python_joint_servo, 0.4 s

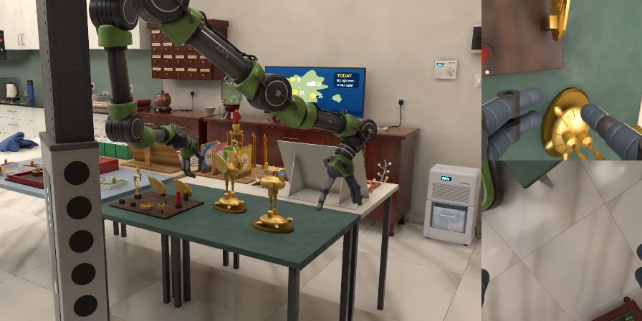R joints 4 46 29 -3 -116 -4, 629 -259 938, 0 0 -100, 100 0 0, 126, tips 0 -75 146, 12 74 147, -12 74 147. L joints 43 -1 85 35 -29 137, 485 535 886, 32 18 -93, 86 35 36, 34, tips 0 26 146, 12 -25 146, -12 -25 147. Torso joints 775. Base. Camera -312 -1371 1377, 46 86 -21, 88 -47 1
right.servo_j([0.062, 0.806, 0.513, -0.044, -2.016, -0.067])
right.gripper.move(0.126)
right.move_thumb(0.000, -0.075, 0.146)
right.move_index(0.012, 0.074, 0.147)
right.move_middle(-0.012, 0.074, 0.147)
left.servo_j([0.743, -0.019, 1.488, 0.610, -0.498, 2.385])
left.gripper.move(0.034)
left.move_thumb(0.000, 0.026, 0.146)
left.move_index(0.012, -0.025, 0.146)
left.move_middle(-0.012, -0.025, 0.147)
torso.move(0.775)
base.move(0.000, 0.000, 0.000)

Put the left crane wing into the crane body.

right.servo_j([0.062, 0.805, 0.515, -0.044, -2.017, -0.067])
left.servo_j([0.773, 0.257, 1.214, 0.167, -0.736, 2.710])
left.move_index(0.012, -0.025, 0.147)
